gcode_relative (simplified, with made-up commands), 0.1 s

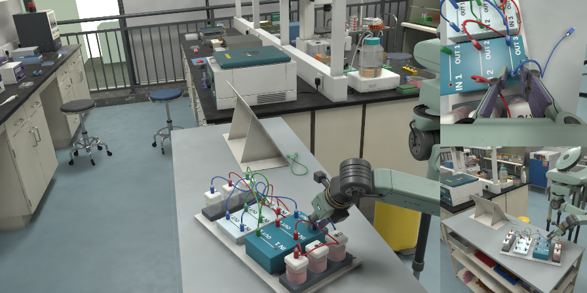R 675 190 99, 16 -56 -81, -96 -26 -1, 24. Base. Camera 1003 1070 750, -9 -91 -41, -99 14 -8

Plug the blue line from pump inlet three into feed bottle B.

G91 G1 X-0.1 Y0.1 Z0.9 A0.0 B0.0 C0.0 S24.0
